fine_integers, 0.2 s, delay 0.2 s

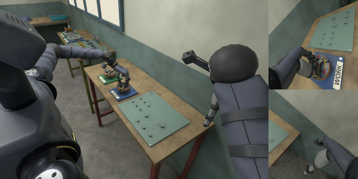R 506 -275 355, 0 0 -100, 100 0 0, 96, tips 15 -12 123, 21 106 124, 4 106 125, -13 107 122, -28 104 102. L 554 388 81, 2 -2 -100, -70 71 -3, 18, tips 15 -30 124, 24 -63 126, 6 -62 125, -10 -43 56, -22 -42 51. Base. Camera 130 -389 672, 45 67 -60, 83 -56 0
50591,-27484,35536,-22174,-22234,62,9600,1494,-1207,12305,2111,10565,12424,395,10633,12532,-1255,10669,12163,-2815,10436,10223,55402,38758,8065,-11936,28961,-378,1803,1544,-2951,12387,2410,-6289,12579,637,-6220,12481,-977,-4325,5564,-2190,-4169,5096,0,0,0

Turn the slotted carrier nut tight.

50580,-27515,35573,-22169,-22234,58,9600,1492,-1200,12307,2112,10562,12425,393,10631,12533,-1256,10665,12164,-2815,10434,10224,55354,38556,8038,351,31432,-376,269,1721,-4179,12032,2200,-5300,12211,580,-5637,12221,-990,-4271,5588,-2153,-4159,5122,6,-1,3
